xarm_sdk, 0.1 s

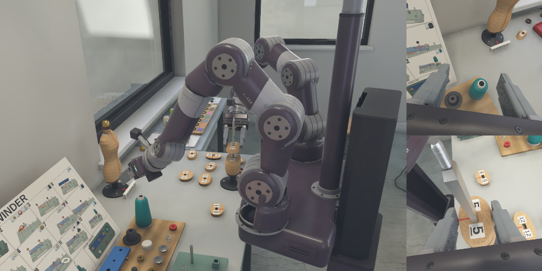R 331 -230 176, -23 73 -64, 96 28 -1, 51. L 461 182 225, 74 -21 -64, -29 -96 -3, 73. Base. Camera -178 877 756, 46 -79 -41, -87 -49 -3
right.set_servo_cartesian([331.3, -230.3, 176.2, -178.7, -50.2, 105.5])
right.set_gripper_position(462)
left.set_servo_cartesian([461.1, 182.1, 225.4, -177.1, -50.2, -19.3])
left.set_gripper_position(663)
base.move(0.0, 0.0, 0.0)

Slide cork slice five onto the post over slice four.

right.set_servo_cartesian([331.5, -230.0, 150.1, -179.2, -49.5, 105.5])
right.set_gripper_position(376)
left.set_servo_cartesian([461.2, 182.0, 225.3, -177.2, -50.2, -19.2])
base.move(-0.1, 0.1, 0.0)
